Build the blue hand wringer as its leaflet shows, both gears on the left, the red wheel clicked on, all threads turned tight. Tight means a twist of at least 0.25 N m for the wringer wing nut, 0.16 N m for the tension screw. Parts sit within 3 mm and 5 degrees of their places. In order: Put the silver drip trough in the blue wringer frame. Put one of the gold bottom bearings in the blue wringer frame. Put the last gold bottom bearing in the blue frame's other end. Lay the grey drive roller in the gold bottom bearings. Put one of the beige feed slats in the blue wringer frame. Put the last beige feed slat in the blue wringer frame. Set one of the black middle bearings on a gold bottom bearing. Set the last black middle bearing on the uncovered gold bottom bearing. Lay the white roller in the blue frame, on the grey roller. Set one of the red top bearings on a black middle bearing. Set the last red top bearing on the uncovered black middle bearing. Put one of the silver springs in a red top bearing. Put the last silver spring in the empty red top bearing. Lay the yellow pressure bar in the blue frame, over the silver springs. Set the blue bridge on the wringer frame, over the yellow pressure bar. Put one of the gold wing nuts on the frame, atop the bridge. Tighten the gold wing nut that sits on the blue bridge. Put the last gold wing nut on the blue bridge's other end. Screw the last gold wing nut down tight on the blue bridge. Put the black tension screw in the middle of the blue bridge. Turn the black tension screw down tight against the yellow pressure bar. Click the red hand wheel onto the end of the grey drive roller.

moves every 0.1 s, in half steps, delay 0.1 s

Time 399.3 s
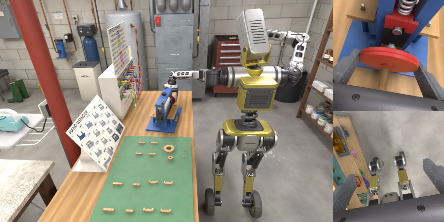C530 R650621622500600500600500491110e712577588 L500690615485571431403501523089e567636614

hold
hold
hold
L501498498
L500500496503500499500e505492503
L499500493e505490503
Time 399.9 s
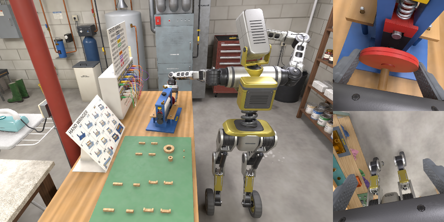C530 R650621622500600500600500491110e712577588 L499690614485571431402501522089e567636614

L498498490500500500500
L497498489
L498498487
L497498485
L496498482
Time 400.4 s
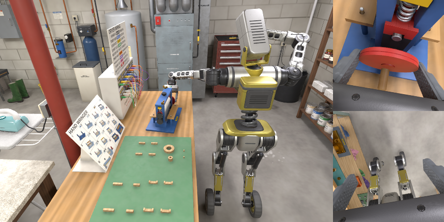C530 R650621623500600500600500491110e712577588 L499690614485571432403501523089e568635614

L496498478
L495496475
L492496471
L498500499497498501500
hold
